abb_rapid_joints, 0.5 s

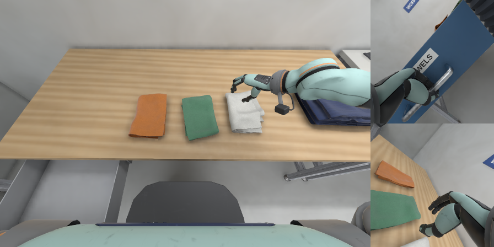R joints 63 88 -62 129 79 -34 32, 454 -189 990, 18 18 -97, 68 69 25, 35, tips 13 15 104, 18 63 105, 4 63 105. L joints -49 8 44 72 150 -83 -96, -54 485 675, 38 -1 -93, -93 0 -38, 0, tips 13 -37 103, 17 -44 104, 6 -40 104. Torso joints 243. Base. Head 0 53. Camera 128 0 1352, 50 0 -87, 0 -100 0
T_ROB_R: MoveAbsJ [62.9,88.3,-61.6,129.1,78.8,-33.9,32.0], vmax, fine, tool0;
T_ROB_R: g_MoveTo 35.4;
T_ROB_R: Set_thumb [12.9,15.2,104.5];
T_ROB_R: Set_index [17.7,63.4,105.3];
T_ROB_R: Set_middle [3.8,63.0,105.5];
T_ROB_L: MoveAbsJ [-48.6,8.0,44.3,71.7,149.6,-82.6,-96.3], vmax, fine, tool0;
T_ROB_L: g_MoveTo 0.0;
T_ROB_L: Set_thumb [12.9,-37.3,102.6];
T_ROB_L: Set_index [16.5,-43.6,103.8];
T_ROB_L: Set_middle [6.0,-39.6,104.3];
Set_torso [242.8];
Set_base [0.0,0.0,0.0];
Set_head [0.0,52.7];

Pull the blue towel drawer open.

T_ROB_R: MoveAbsJ [62.9,88.4,-61.5,129.1,78.8,-33.8,32.0], vmax, fine, tool0;
T_ROB_R: g_MoveTo 35.2;
T_ROB_R: Set_thumb [12.8,15.4,104.5];
T_ROB_R: Set_index [17.7,63.2,105.3];
T_ROB_R: Set_middle [3.9,63.0,105.2];
T_ROB_L: MoveAbsJ [-49.1,8.1,44.6,70.9,150.3,-83.7,-96.5], vmax, fine, tool0;
T_ROB_L: Set_thumb [15.0,-61.3,89.6];
T_ROB_L: Set_index [16.7,-27.5,95.5];
T_ROB_L: Set_middle [3.8,-31.5,99.6];
